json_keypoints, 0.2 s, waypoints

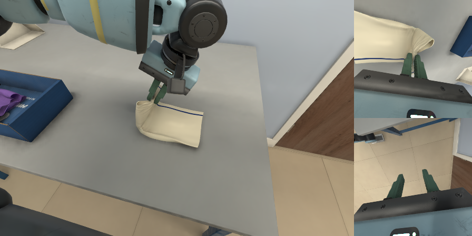R 466 -289 151, 1 0 -100, 100 0 1, 46. L 511 145 95, -1 45 -89, 1 89 45, 8. Base. Head 14 50. Camera 234 19 370, 62 16 -77, 24 -97 0
{"right": {"points": [465.0, -288.4, 271.3, 433.2, -288.4, 151.0, 498.7, -288.7, 151.6]}, "left": {"points": [512.2, 91.3, 202.1, 511.5, 157.8, 101.3, 511.2, 133.0, 88.8]}, "base": [0.0, 0.0, 0.000], "head": [0.244, 0.872]}

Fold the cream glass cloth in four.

{"right": {"points": [464.8, -288.6, 271.6, 433.1, -288.5, 151.3, 498.6, -288.8, 151.8]}, "left": {"points": [511.0, 67.2, 196.5, 510.3, 140.9, 100.8, 510.0, 117.0, 86.5]}, "base": [0.0, -0.1, 0.000], "head": [0.246, 0.872]}
